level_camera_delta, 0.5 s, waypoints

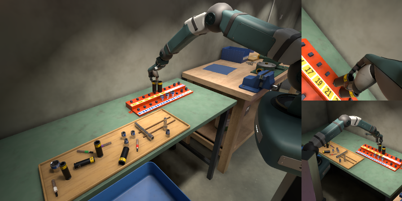R 12 426 1017, 8 99 9, -67 -1 74, 13, tips 15 27 124, 15 66 126, 7 45 63. Base. Camera 554, -1 49 87, 100 3 0

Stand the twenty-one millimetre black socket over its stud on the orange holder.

R500507499501499500487t500509498i501490498m500499501 B500500500
